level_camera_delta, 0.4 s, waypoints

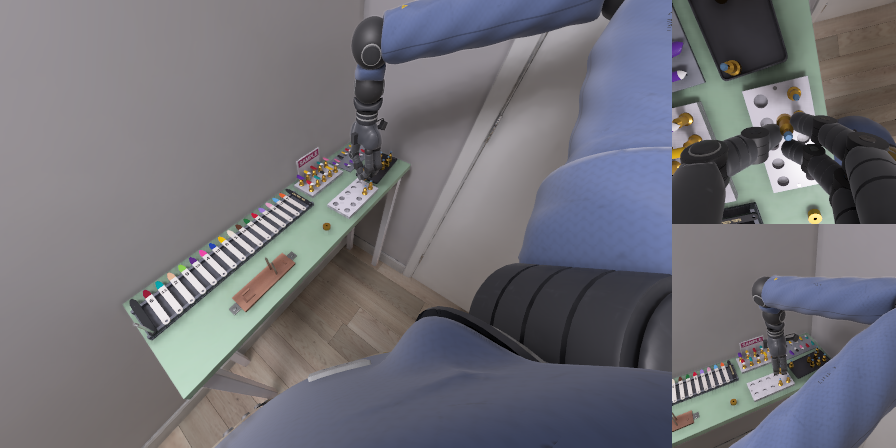R 90 478 631, 3 100 0, 57 -2 -82, 2, tips 0 -13 177, 15 15 179, -15 8 177. Base. Camera 571, 0 77 64, 100 0 0

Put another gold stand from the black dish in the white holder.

R486526448498500500498t500503499i500495499m500500500 B500500500
